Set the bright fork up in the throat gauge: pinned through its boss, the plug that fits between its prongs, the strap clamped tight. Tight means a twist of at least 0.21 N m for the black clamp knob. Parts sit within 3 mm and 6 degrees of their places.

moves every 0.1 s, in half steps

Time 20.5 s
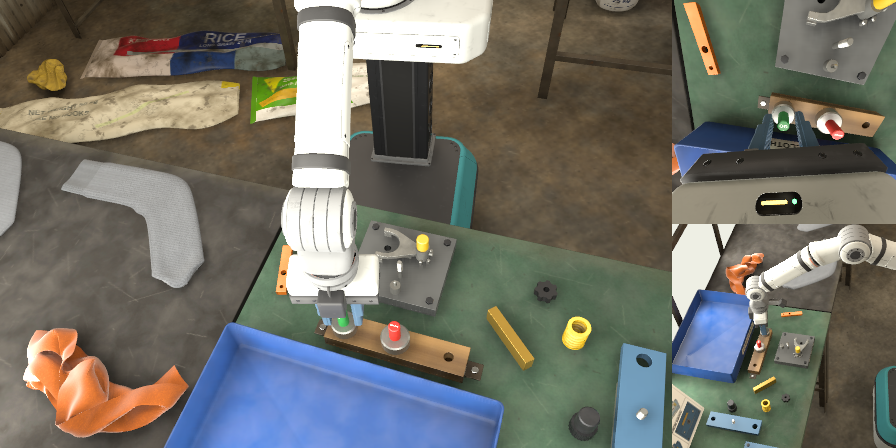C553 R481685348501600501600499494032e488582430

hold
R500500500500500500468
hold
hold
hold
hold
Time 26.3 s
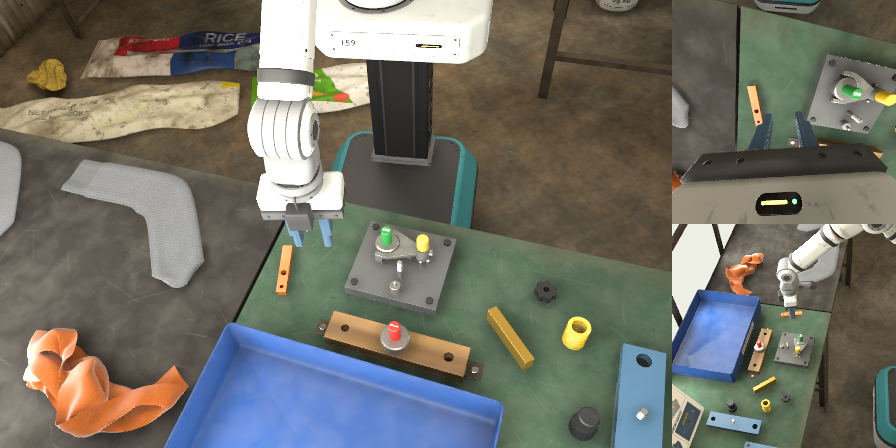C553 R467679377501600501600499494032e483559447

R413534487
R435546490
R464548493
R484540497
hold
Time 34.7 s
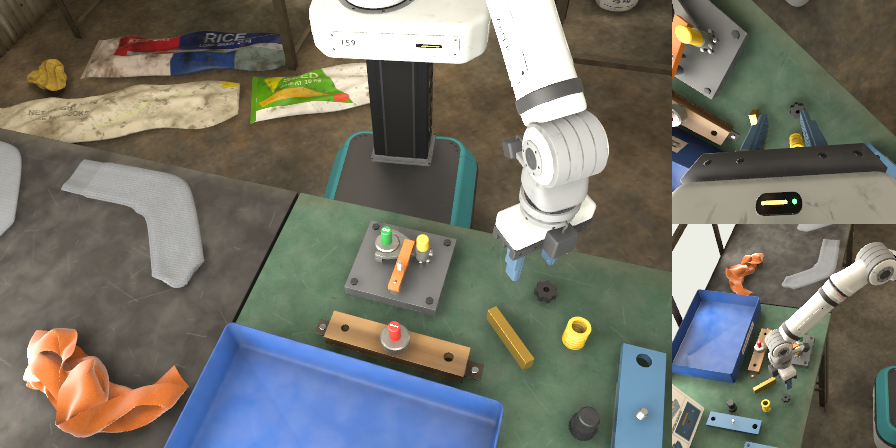C553 R548681362499600501590500543046e524574438

R538552493499480498500
R516542497499492498500
R504522499
hold
R498498501500500500500
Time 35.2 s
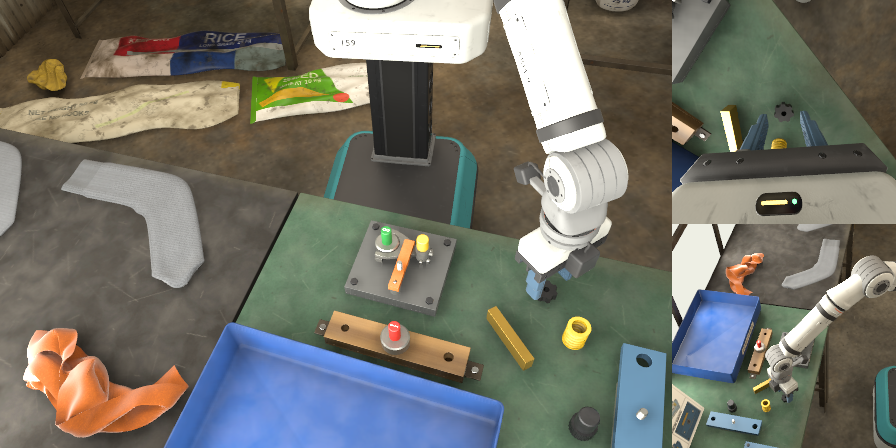C553 R553689362500600501586500552046e527580435

hold
hold
R500514500
R500526500
R500534500
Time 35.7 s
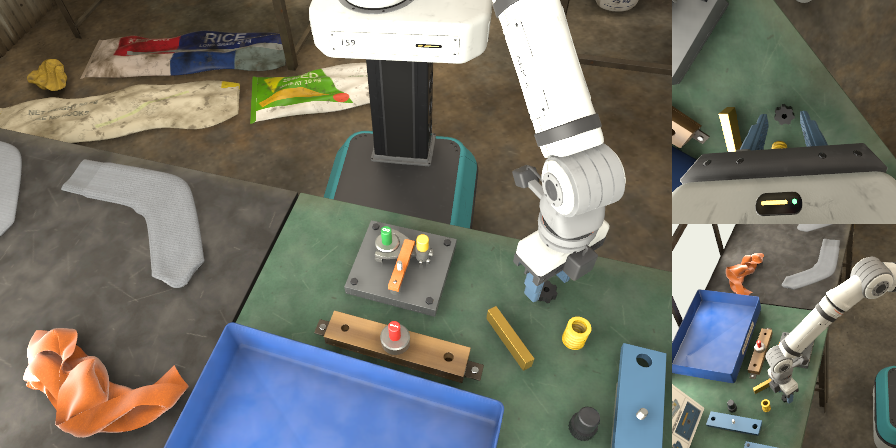C553 R553691362500600501586500552046e527582435

R500530500
R501520502
R500506500
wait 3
R500500500500500500460
R500498500500500500460
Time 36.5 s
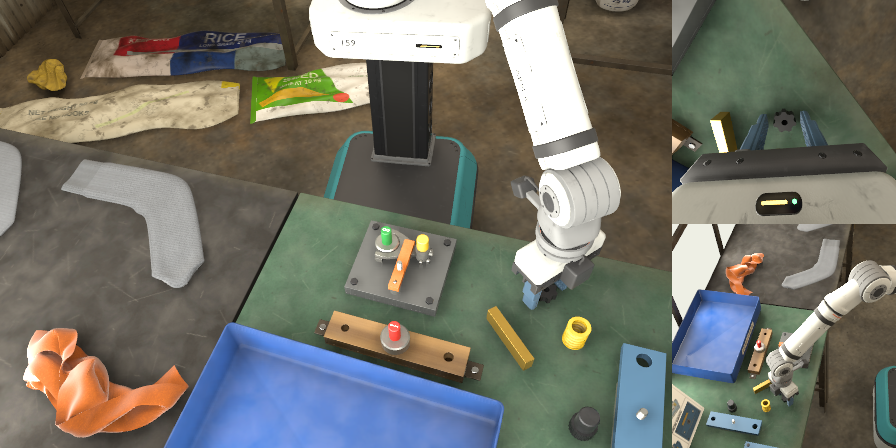C553 R553696361500600501586500552046e527584433

R501498502500500500460
hold
R500500500500500500464
hold
R500490500
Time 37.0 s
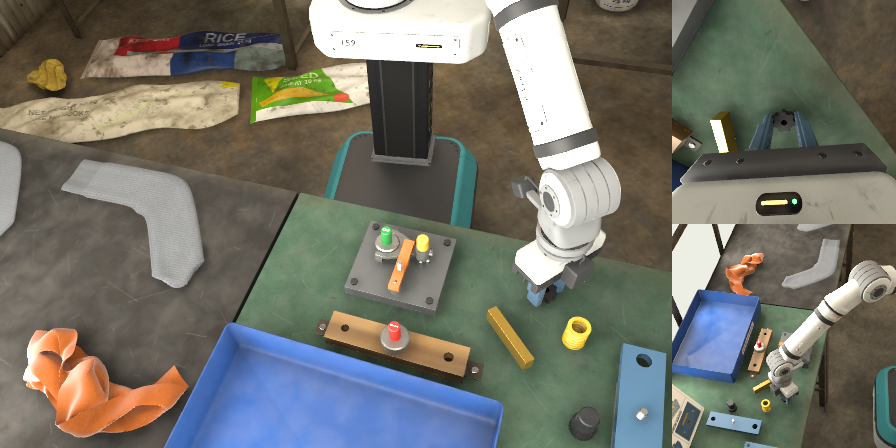C553 R553696361500600501586500552031e527584433

R498474501
R488450502500492500500
R468428507500480500500
R443424511500464500500
R414438514500448500500
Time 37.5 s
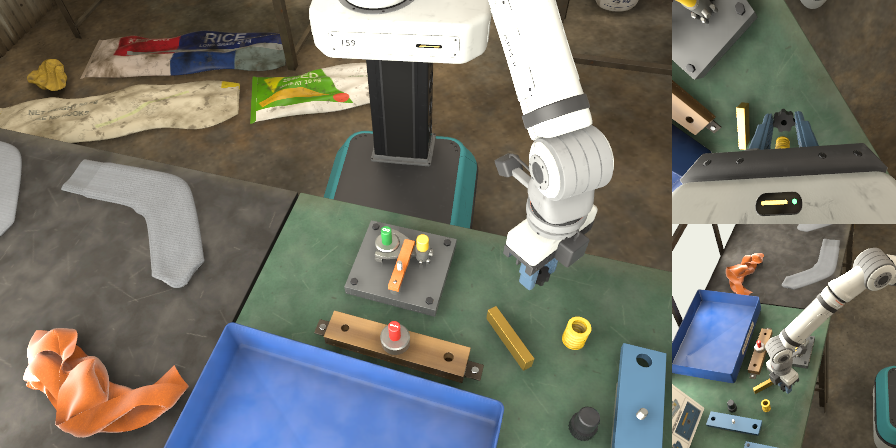C553 R547683362500600500577500563031e523574438

R392462518500436500500
R382482519501430502500
R382494519501428502500
R386498520501430502500
R394502517500434500500
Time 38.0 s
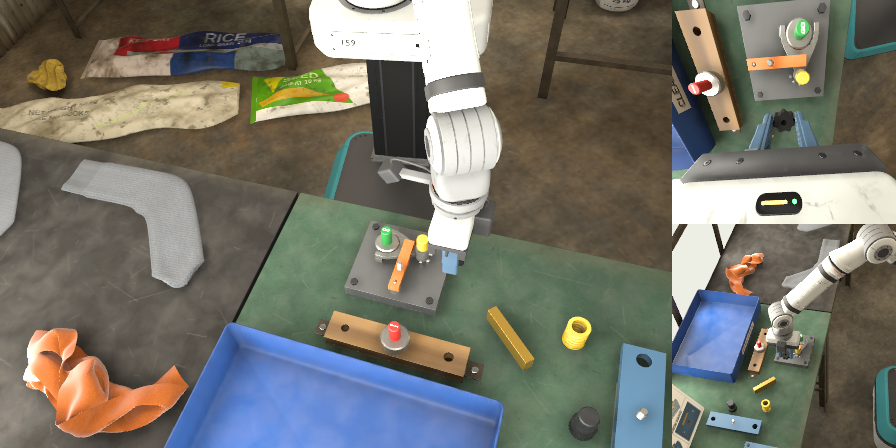C553 R517677367500600500526500597031e507564442

R406502515500440500500
R428506512501456502500
R458508508501474502500
R484510503500488500500
R496506499
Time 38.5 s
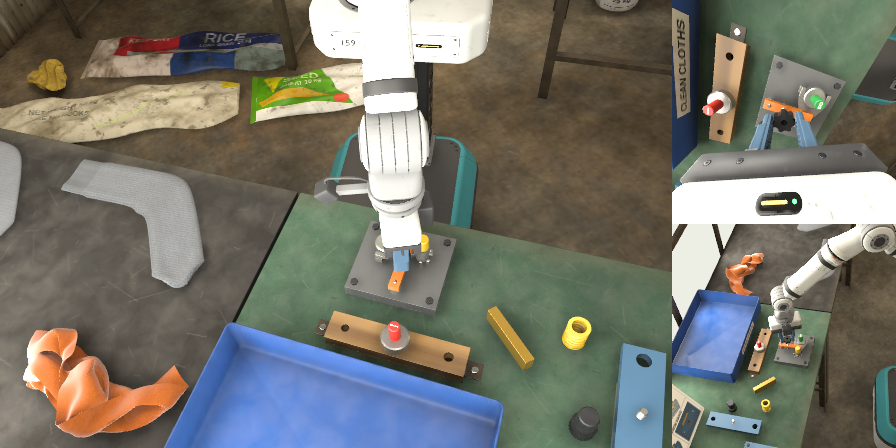C553 R501679369500600500492500600031e499562442

R500504500
hold
hold
R500498500
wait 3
R500502500
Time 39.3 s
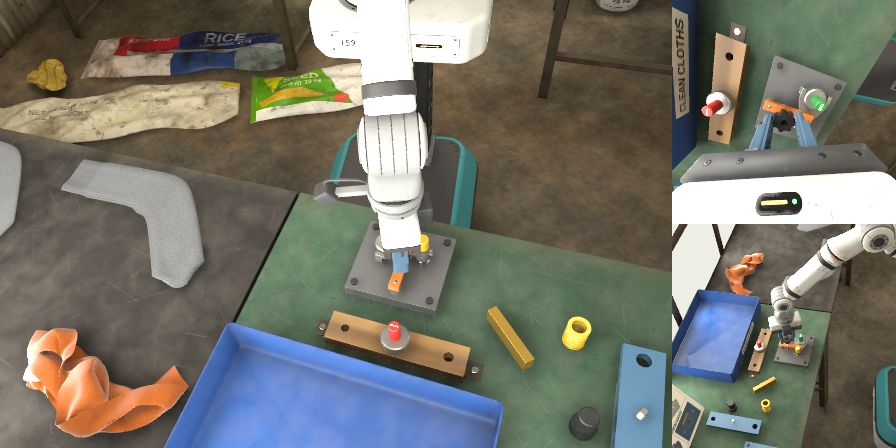C553 R501680369500600500492500600031e499563442

R500506500
R500510500
R500510500
R500510500
R500512500
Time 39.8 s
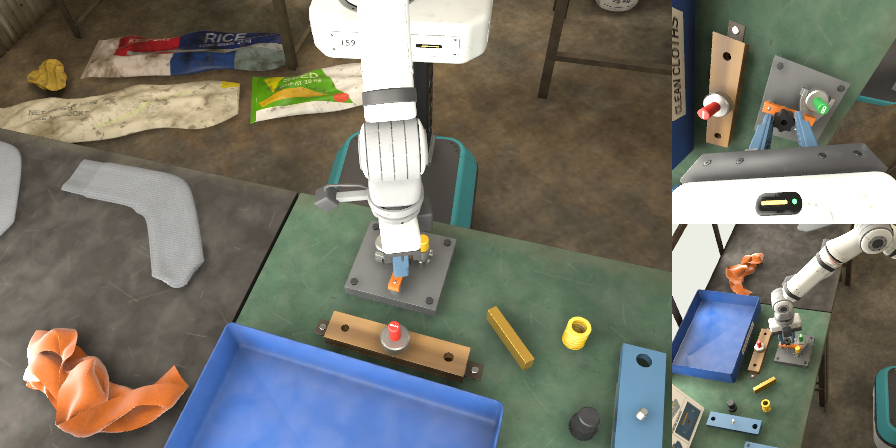C553 R501682369500600500492500600031e499564441

R500512500
R500510500
R500504500
hold
hold
R500502500500546500500
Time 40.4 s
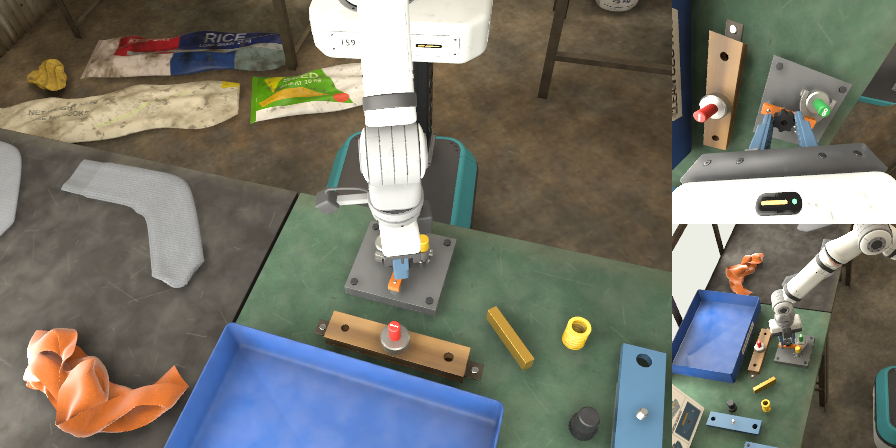C553 R501684369500600500492500600031e499565440

R500502500500592500500
R500502500500612500500
R500502500500612500500
R500502500500614500500
R500502500500614500500
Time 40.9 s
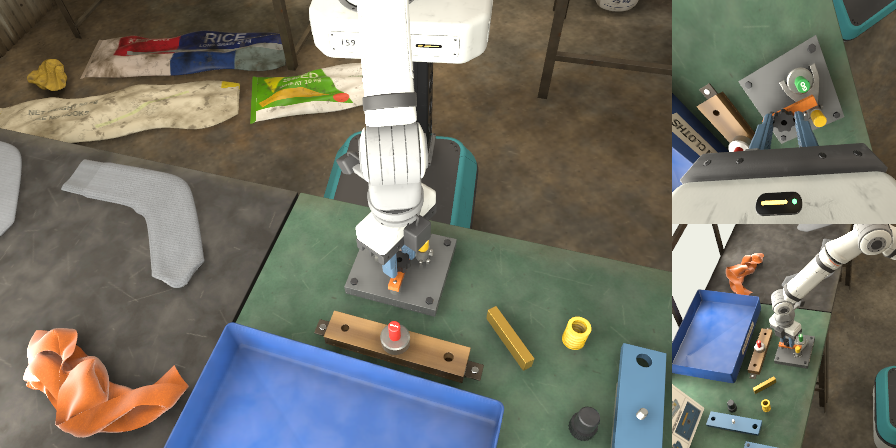C553 R501684369500600501575499566031e499565441

R499502498500614500500
R499502498500614500500
R499502498500614500500
R499502498500614500500
R499502498500614500500
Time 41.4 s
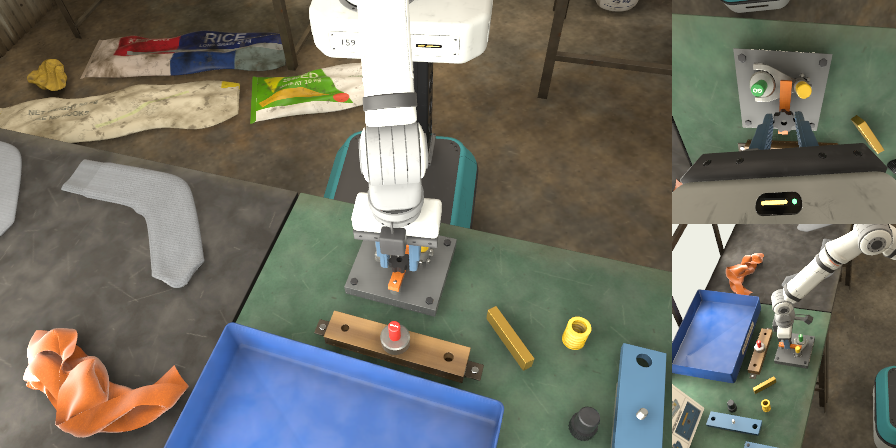C553 R501684369500600501595500470031e499565440

R499502498500614500500
R499502498500614500500
R499502498500614500500
R499502498500614500500
R497502499500614500500
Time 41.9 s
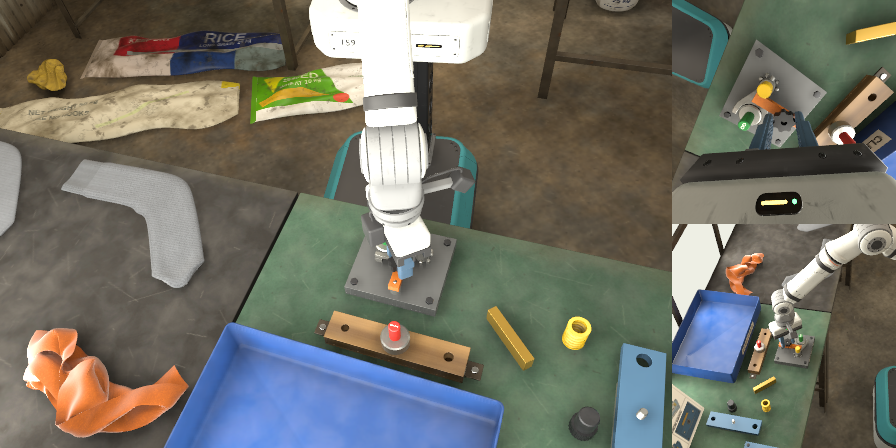C553 R501684369500600500524500403031e499565440

R498502501500614500500
R498502501500616500500
R498502501500614500500
R498502501500614500500
R498502501500614500500
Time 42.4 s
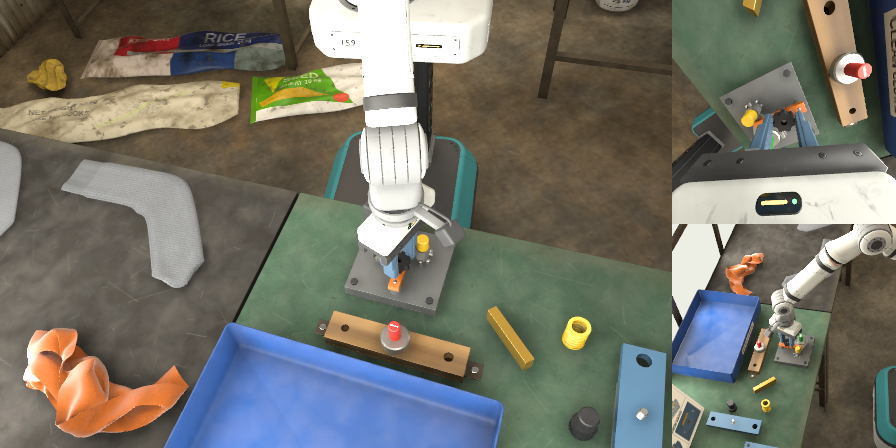C553 R501684369500600500429500429031e499565441

R498502501500606500500
R498502501500568500500
R500502500500528500500
hold
hold
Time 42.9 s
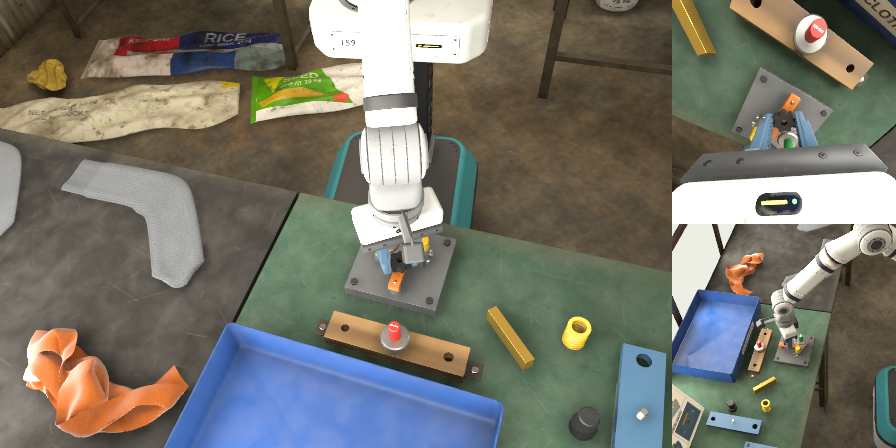C553 R501684369500600500404500473031e499565440

R500502500500500500515
R500502500500500500509
hold
hold
R498498501500492500500
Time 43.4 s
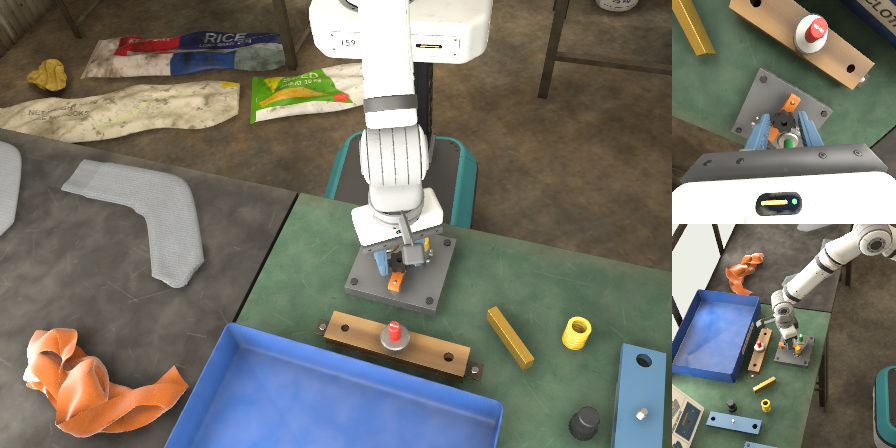C553 R501684369500600500404500473040e499565440

R498498501500450500500
R500498500500406500500
R501500502500382500500
R500500500500376500500
R500500500500376500500
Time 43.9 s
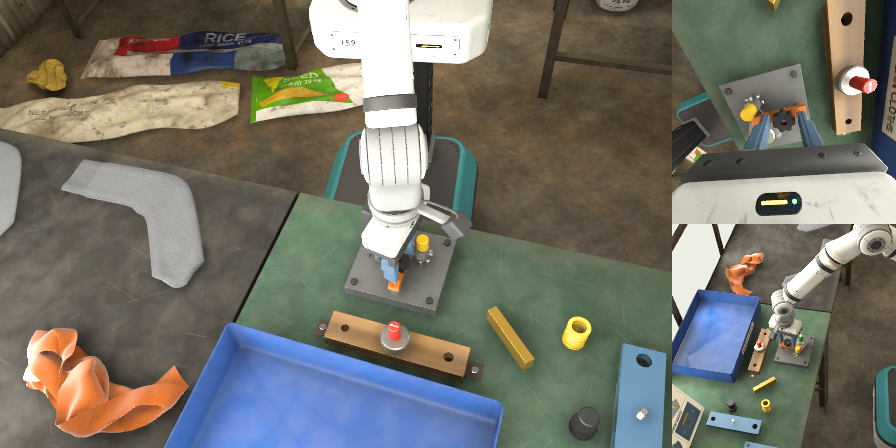C553 R501684369500600500462500407040e499565440

R500500500500378500500
R500500500500378500500
R500498500500376500500
R500498500500376500500
R501500502500378500500
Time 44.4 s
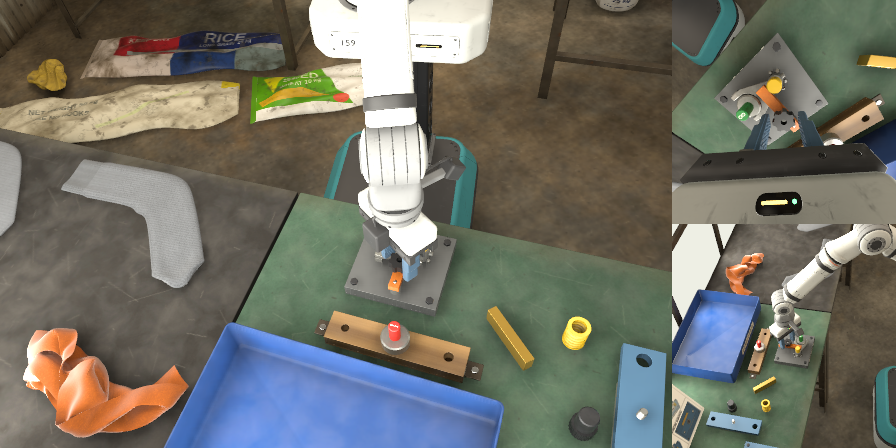C553 R501684369500600500567500426040e499565440

R500500500500378500500
R500500500500376500500
R500500500501376502500
R500500500501378502500
R500498500500378500500
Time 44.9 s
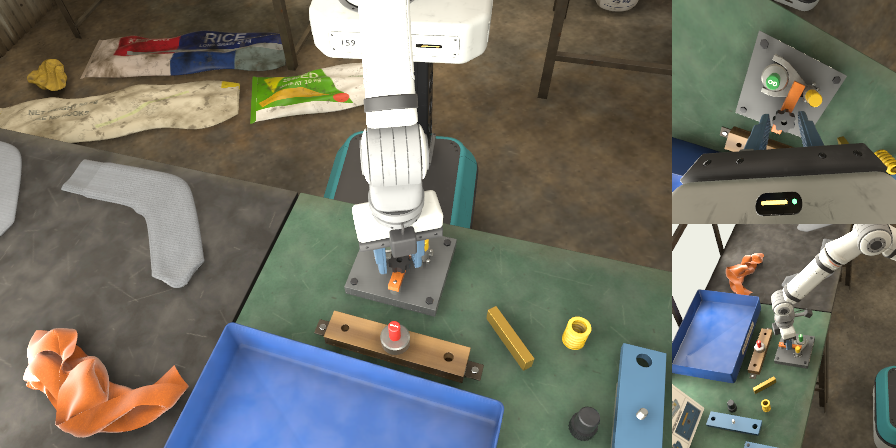C553 R501684369500600500596500528040e499565440

R500498500502376499500
R501500502500376500500
R501500502500376500500
R500500500500378500500
R499498498500378500500
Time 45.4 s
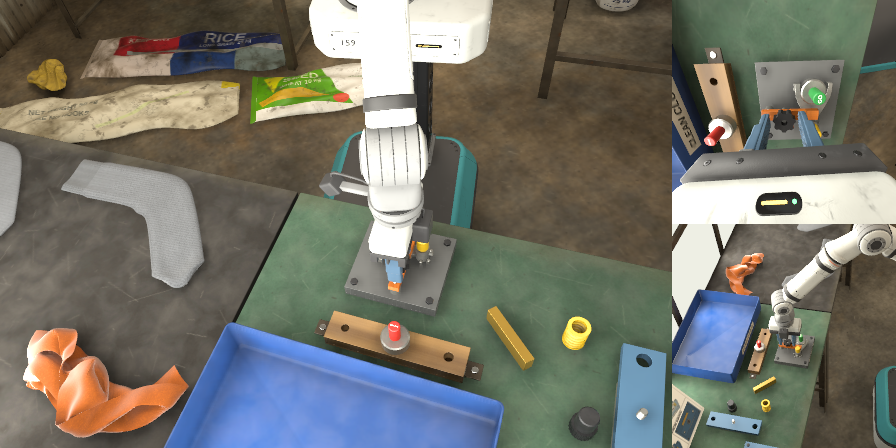C553 R501684369500600501527499596040e499565440

R500500500500376500500
R501500502500376500500
R501500502500378500500
R500500500500386500500
R500500500500426500500
